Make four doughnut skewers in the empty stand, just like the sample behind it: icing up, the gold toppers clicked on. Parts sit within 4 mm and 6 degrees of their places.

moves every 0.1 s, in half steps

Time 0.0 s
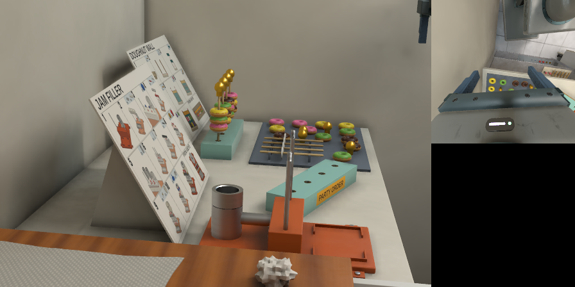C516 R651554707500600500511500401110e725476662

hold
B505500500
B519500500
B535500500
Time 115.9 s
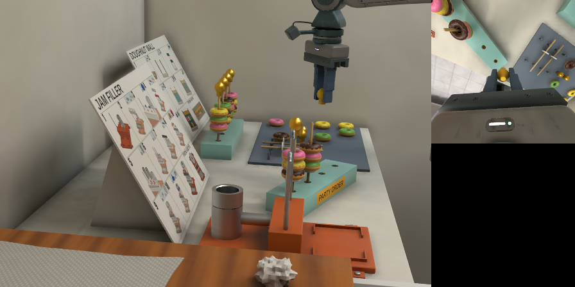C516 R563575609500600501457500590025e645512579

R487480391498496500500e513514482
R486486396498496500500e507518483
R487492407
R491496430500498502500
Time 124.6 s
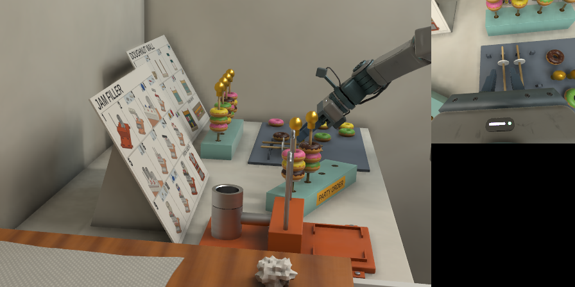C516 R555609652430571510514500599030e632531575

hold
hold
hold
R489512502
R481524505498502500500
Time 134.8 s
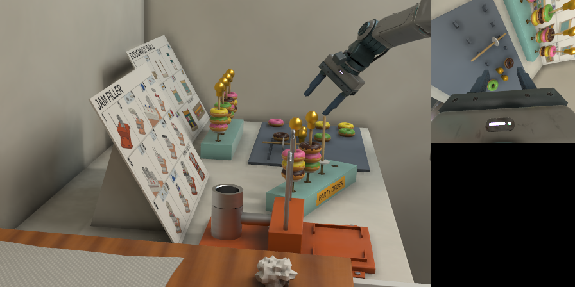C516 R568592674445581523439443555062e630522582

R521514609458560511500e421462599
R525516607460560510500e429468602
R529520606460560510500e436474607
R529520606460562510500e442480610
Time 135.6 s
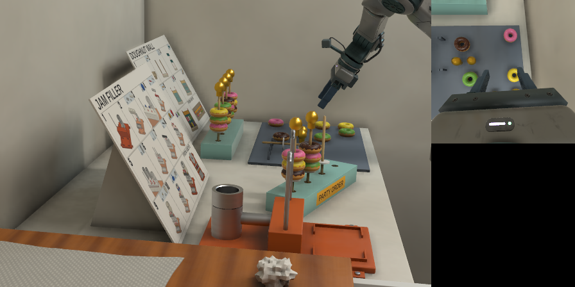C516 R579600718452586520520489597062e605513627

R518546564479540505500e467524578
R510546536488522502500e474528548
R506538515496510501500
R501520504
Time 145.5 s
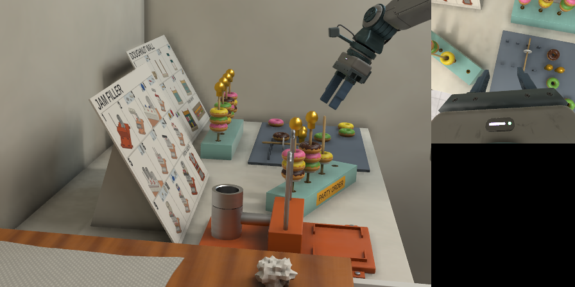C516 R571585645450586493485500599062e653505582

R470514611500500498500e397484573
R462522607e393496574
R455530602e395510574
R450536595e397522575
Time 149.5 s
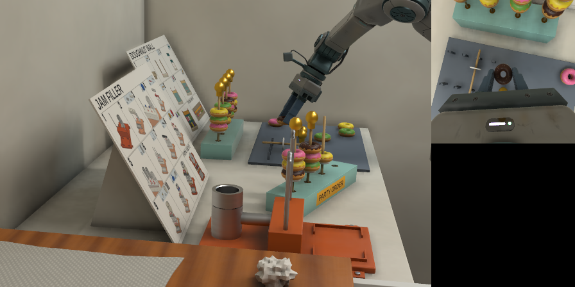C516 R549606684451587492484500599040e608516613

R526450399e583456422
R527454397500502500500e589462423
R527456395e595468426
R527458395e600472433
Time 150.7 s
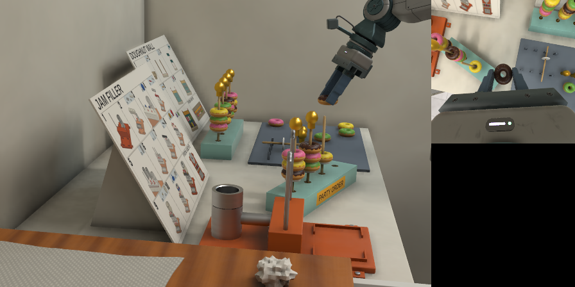C516 R566578620450587494486499599040e669508575

R527484395e576536466
R525492405
R518500428
R512502453
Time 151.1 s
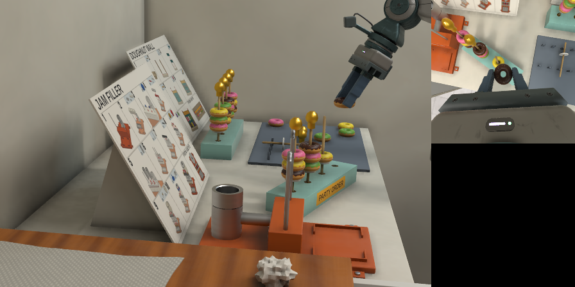C516 R572575598451587494488500599040e682515569

R505502479
hold
hold
hold
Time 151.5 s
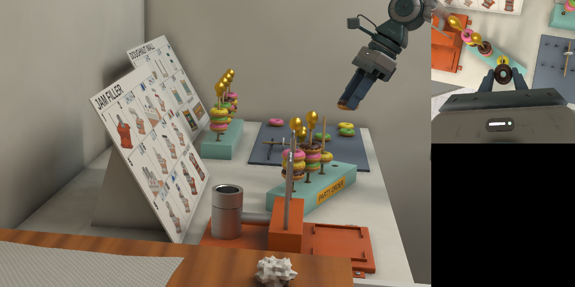C516 R573576595451587494487500599040e684516569

hold
hold
hold
R482500499
R466500497
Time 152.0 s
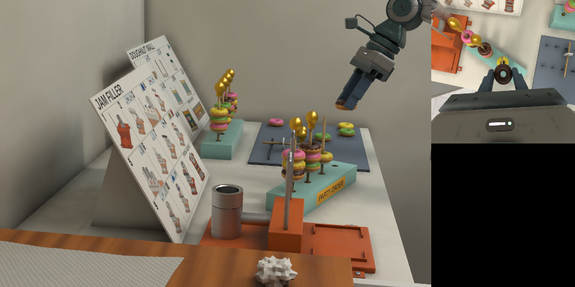C516 R571576595451587494487500599040e683516569

R450502496
R448502496
R458508497
R472518498e473514494
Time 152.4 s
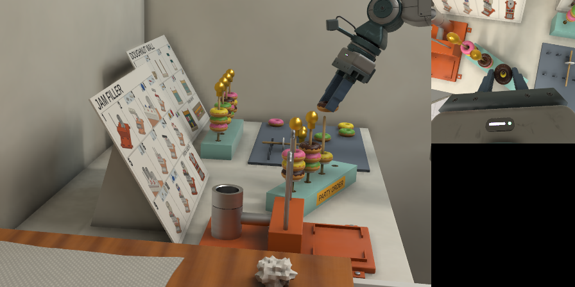C516 R561577594451587494487500599040e673516569

R488532498
R496544497498500502500
R500558498496500499500
R502568498494500499500e483516493
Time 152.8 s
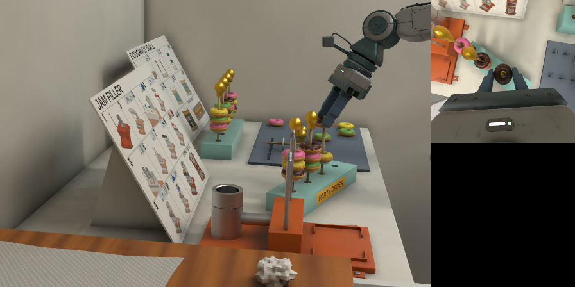C516 R561587593451587492487502599040e670519567

R503568496494500497500e481518491
R503558496494500497500e481516493
R500544498
R500530500498500500500
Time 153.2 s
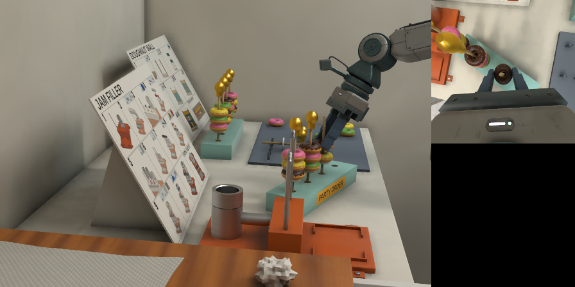C516 R561598592452587489487505599040e666523566

R500516500
R500506500500500500516
hold
hold
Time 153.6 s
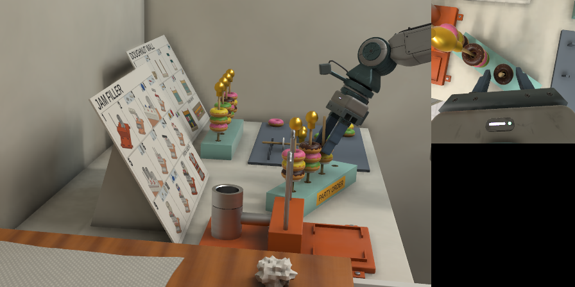C516 R561600592452587489488505599056e666523565

hold
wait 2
R514488504
R529474507502500502500
R551454512506500503500e562480506
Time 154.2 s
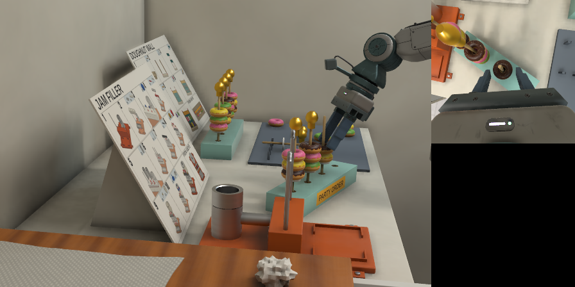C516 R565596593451587490487504599056e669521566

R562442520508500503500e576478508
R547444548506500501500e548470516
R523454581504500501506e504462525
R495472605e459458530
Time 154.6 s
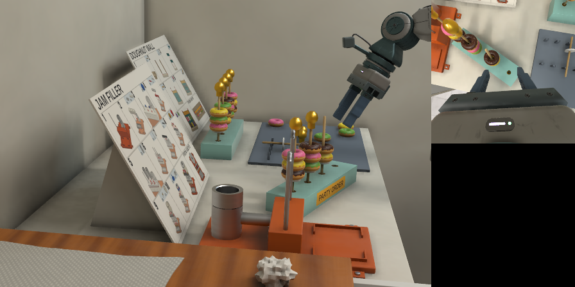C516 R573586603450587493487500599062e679515569

R480482610e432458534
R474490611500498500500e419460540
R476494614e416462545
R484498615e417466549
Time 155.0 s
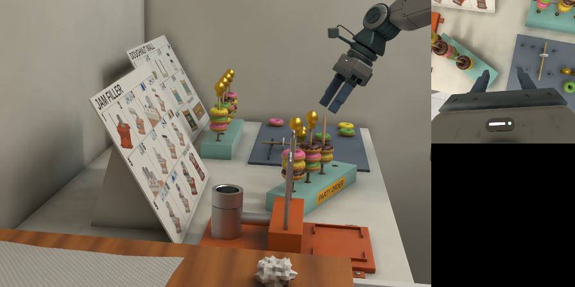C516 R568584629450586493486501599062e663507578

R492504614502500500500
R500514613
R506520612e421476564
R512528611500498500500e418484566
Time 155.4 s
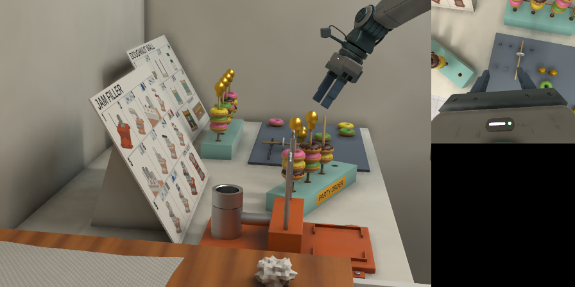C516 R568587652450586493486500599062e646500590

R517532610e418490570
R523536607e421496574
R528540606e421502576
R528544602500500498500e420510582
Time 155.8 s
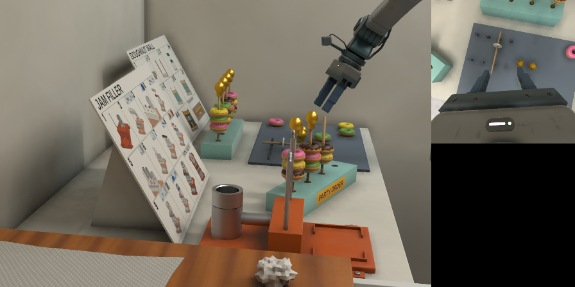C516 R573595674450586492485500599062e629499605

R526546599e420518584
R523554583e425528577
R518560562e433536562
R511552534e451534541
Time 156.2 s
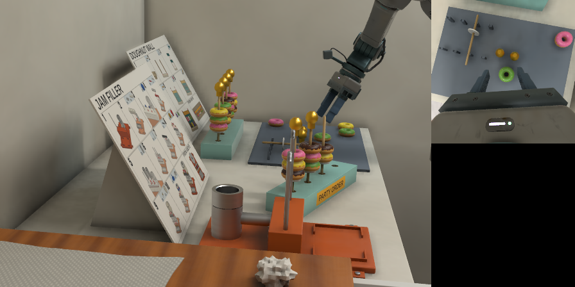C516 R577606690451587492485500599062e614505621

R504540515e468528521
R501522504
hold
R500500500500498500500
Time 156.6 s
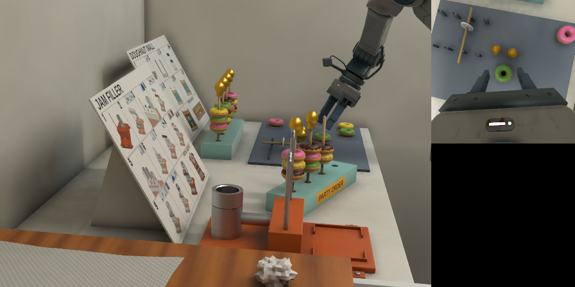C516 R577610691451587492484500599062e609508624

hold
hold
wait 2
R500512500
R498524500
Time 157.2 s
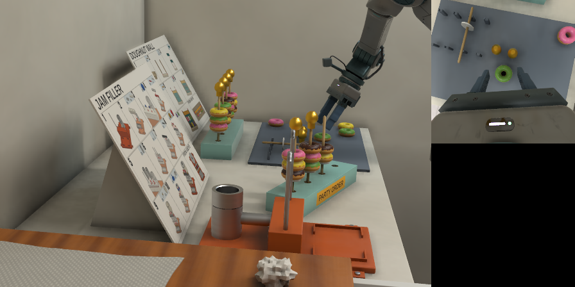C516 R577611691451587492484500599062e609509625

R498532500
R498534500
R498530500
R498524500e482522497
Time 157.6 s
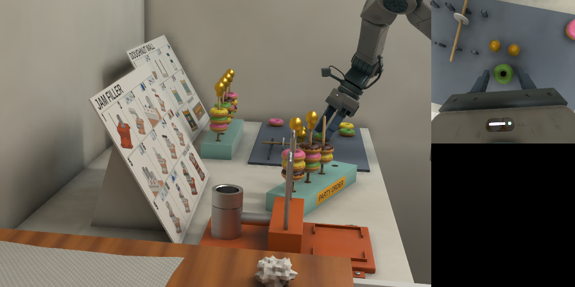C516 R576618691451587492484500599062e605513626

R500514498e489516494
Re496506497
hold
hold
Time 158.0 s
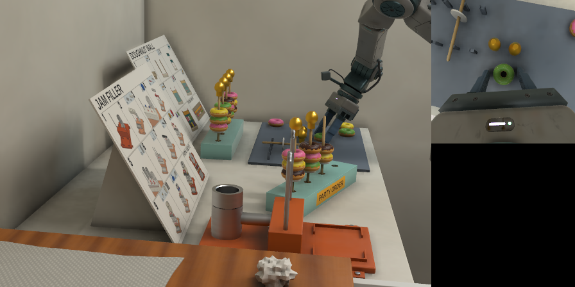C516 R576619691451587492484500599062e603515626

R500500500500500500477
hold
hold
hold
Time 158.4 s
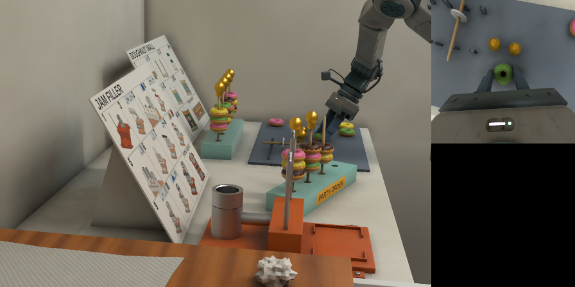C516 R576619691451586492484500599043e603515626

hold
hold
R490488498
R477470494
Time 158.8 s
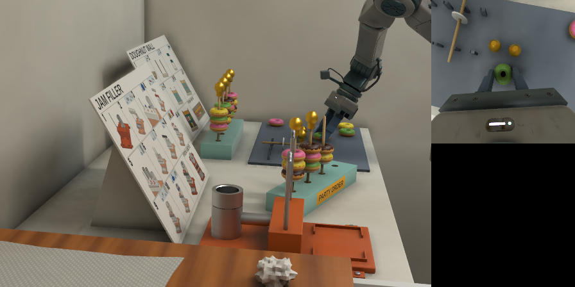C516 R575618690451587492484500599041e604515626

R462448482
R459432467e550458455
R467428440500502500500e567454436
R481436416e581454424
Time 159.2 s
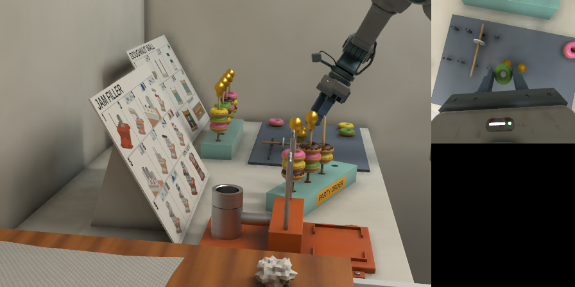C516 R568604681451587492485500599041e614506617

R496446400e594456422
R503452395e599462425
R505454395500502500500e605470430
R507454394e606478434
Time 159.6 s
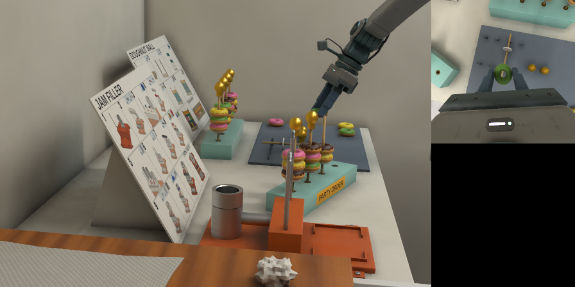C516 R568595662451587493485500599041e634499602

R507456394e606488436
R507456394500500502500e603498440
R505456393e598506443
R505454391500502500500e594516444
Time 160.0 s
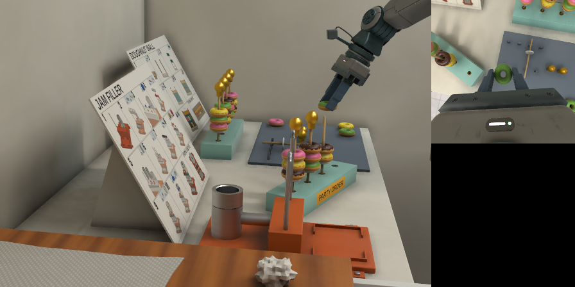C516 R570585637450586493486500599041e656498589

R505456391e589524448
R507460392e583532453
R507466392e576536456
R506472389e567540460
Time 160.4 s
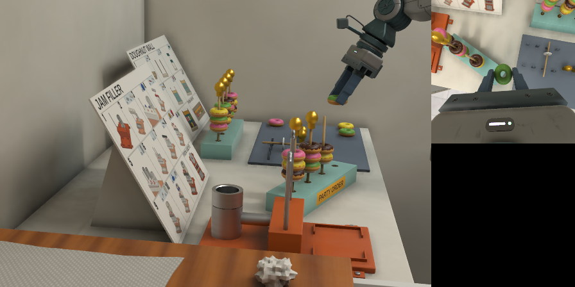C516 R572577615450587494487499599041e674504578

R505484391e556540465
R506494402e546538469
R506500426498502500500
R504500452
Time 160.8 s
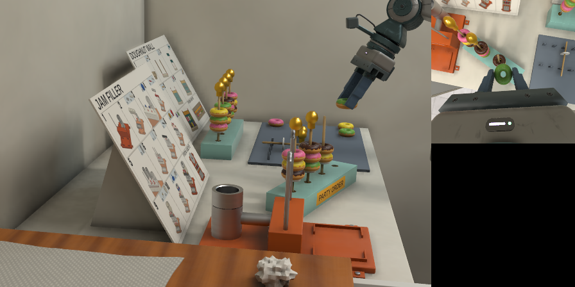C516 R573576596450587494488500599041e684512572

R502500478
hold
hold
hold
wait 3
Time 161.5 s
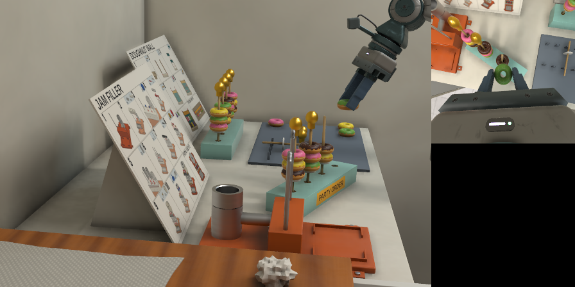C516 R573576595450587494488500599041e685513571

R486500500
R470500499
R454502497
R448502496
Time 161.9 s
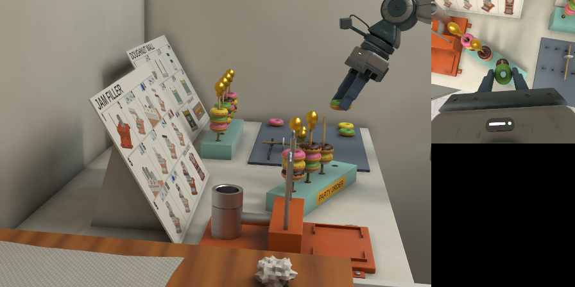C516 R569576595451587494488500599041e679513571

R454504497
R466510497
R484520497
R496532497e491514492
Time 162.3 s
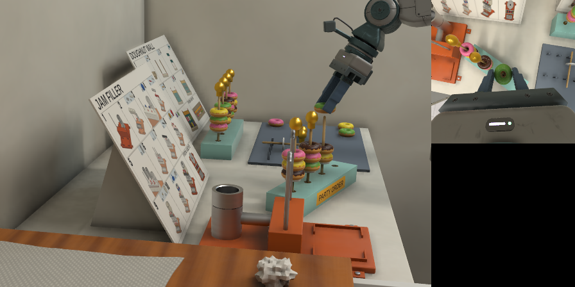C516 R560578594451587494488500599041e672514570

R500546498496498499500e489512492
R502558498494500499500
R502556500492500497500
R502550498492500497500
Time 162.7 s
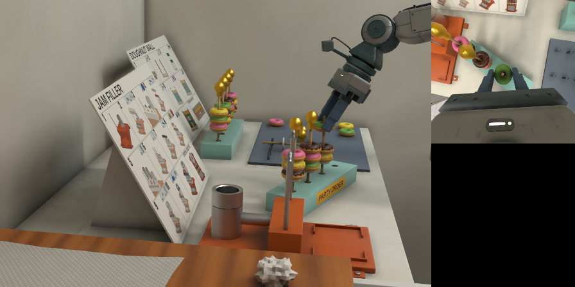C516 R561589593452587491488504599041e669516569

R500536498
R500526500
R502514500
R500506500500500500515
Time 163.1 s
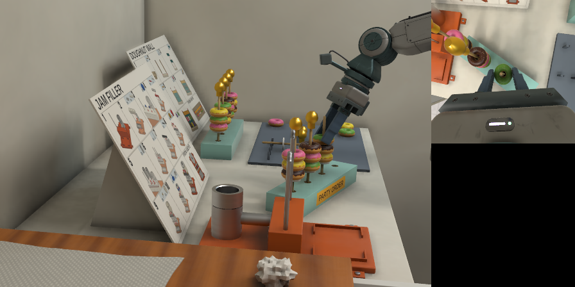C516 R561595593452587489488506599041e667517569

R500500500
hold
hold
hold
hold
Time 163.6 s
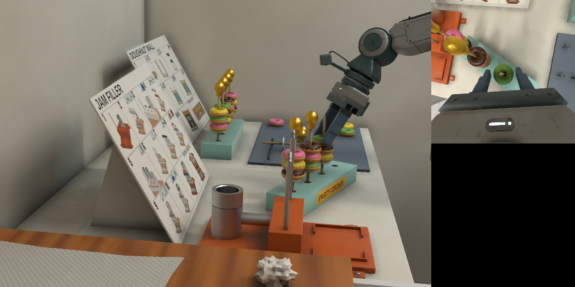C516 R561595593452587489488506599056e667517569

R510488502502500500500
R521474507504500501500e528496501
R533460524508496501500
R535456546511492498500
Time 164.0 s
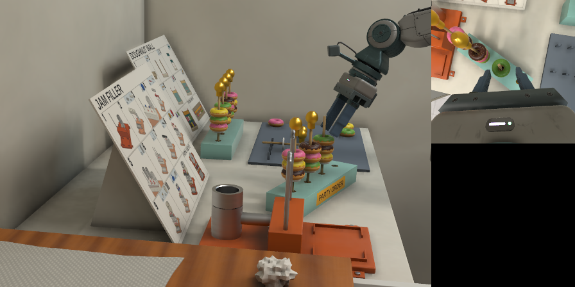C516 R566589596452587492486502599056e672515570

R524474575508484491500
R507500596505478485500e436454542
R493516608505476483500
R491520608507474483487
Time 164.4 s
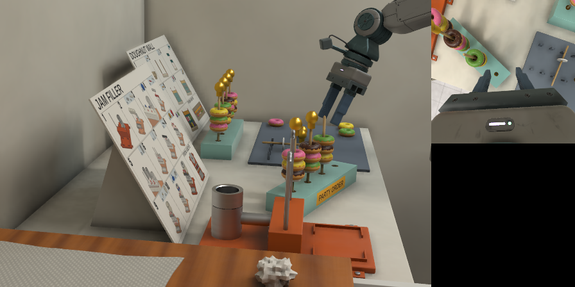C516 R567589616463592489470500596056e662507578

R495520609507474483500
R495518609507476483500e402490553
R493518608507476483500e405500551
R493518608509474483500e408506554
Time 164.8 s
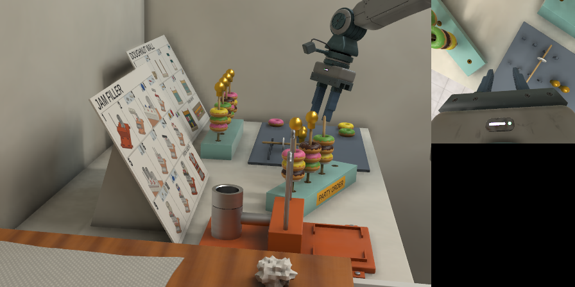C516 R565593638476596487453500588043e642503589

R494518611511474484500e412510557
R494518611511476484500e416516555
R493518608510476485500e420522556
R492518610510476485500e424526557
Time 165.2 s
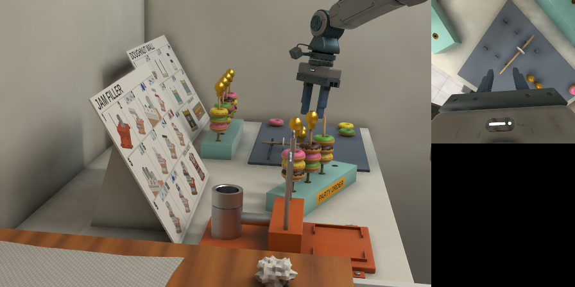C516 R564597661489599491438500578043e624506601

R492518610512474486500e428528557
R493524606512476486500e434532556
R494536590512480490500e444536548
R495546568509484493500e454536537
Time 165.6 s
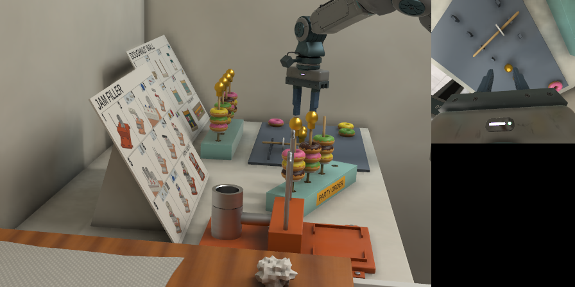C516 R562603682499600498426500567043e610513613

R498544538e468528521
R500536514502496498500
R502520502
R500506500
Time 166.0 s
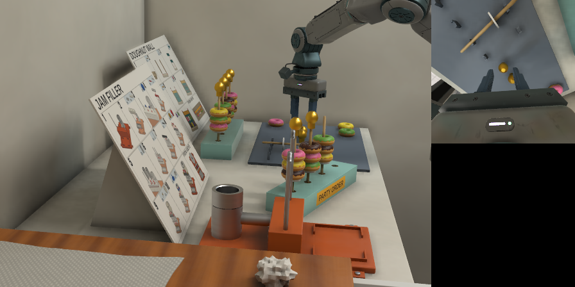C516 R562609685500600500424500565043e605517616

hold
hold
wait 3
R500514500
R502528502
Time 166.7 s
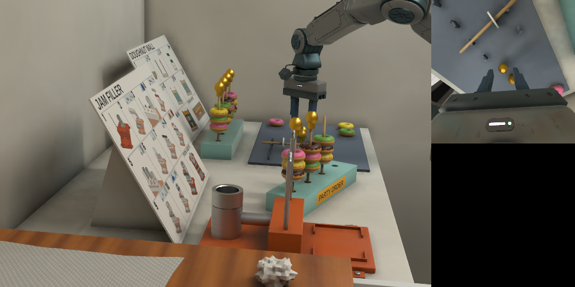C516 R562611685500600500424500565043e605518616

R504538503
R504538503
R502534500
R500526500
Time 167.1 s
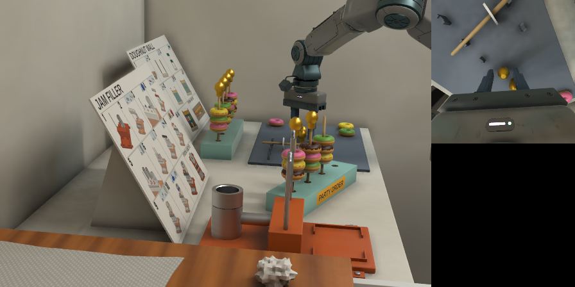C516 R563618685500600500424500565043e603521617

R500516500
hold
hold
R500500500500502500460
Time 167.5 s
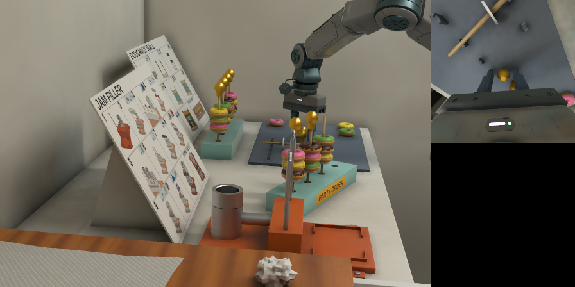C516 R563619685500600500424500565043e602522617

R500500500500502500460
R500500500500500500465
hold
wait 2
R493488493
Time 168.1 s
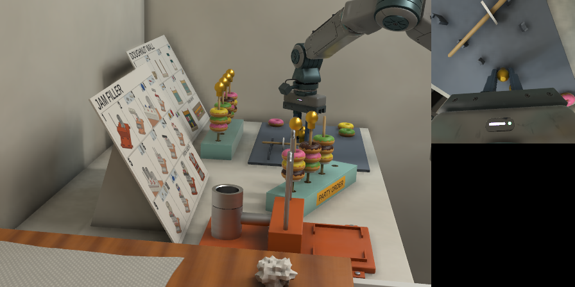C516 R563619685500600500424500565025e602522617

R486474484
R479452466500502500500e519488473
R475438451500504500500e528484462
R481432432500508500500e540478454
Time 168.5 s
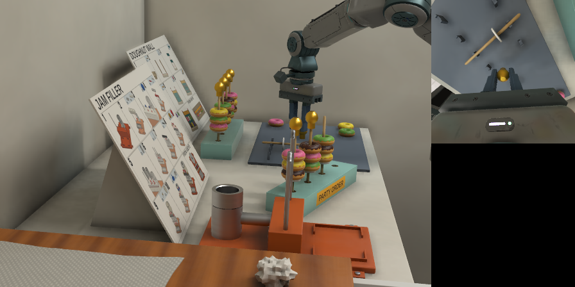C516 R558609677500600500426500567025e606519612

R491434419500512500500e549474447
R502440411500518500500e554476442
R509446408500520500500e558478441
R513450405500520500500e562482441
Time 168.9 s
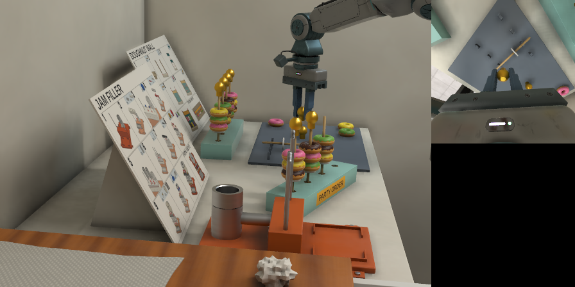C516 R559597659500600501435499576025e617514601

R515450405498520500500e564486443
R515450405498522500500
R515450405500522500500
R513450405500520500500
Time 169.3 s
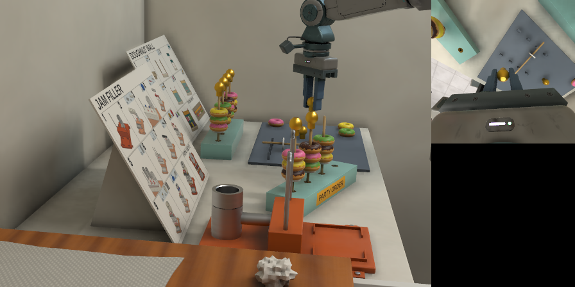C516 R562586639500600501447499585025e631511589

R515450405500520500500
R515452405498520500500e555502460
R514456403498520500500
R514464399500520500500
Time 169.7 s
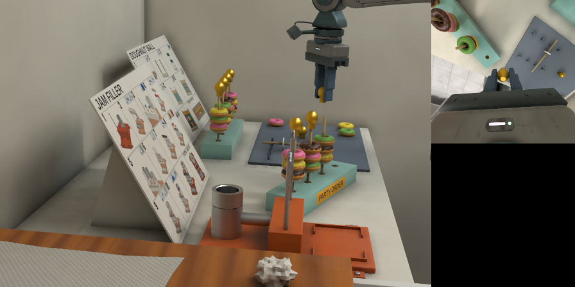C516 R565576619500600500460500592025e643511581

R514470399500518500500
R516478403498514500500
R514488413498510500500e532516475
R510496437500506500500
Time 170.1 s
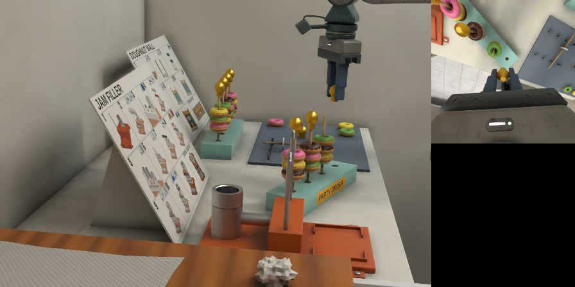C516 R568572601500600500469500595025e652514575

R507498459500504500500
R501498480
R499500494
hold
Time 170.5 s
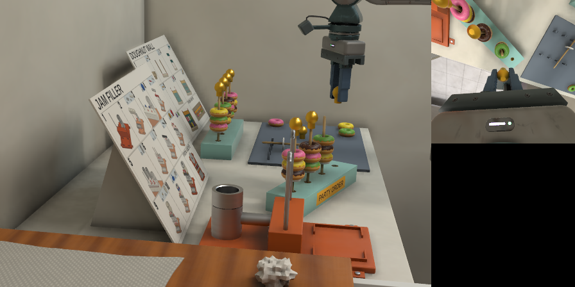C516 R569572595500600500470500595025e654515573

hold
hold
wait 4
R494504499
R485510495
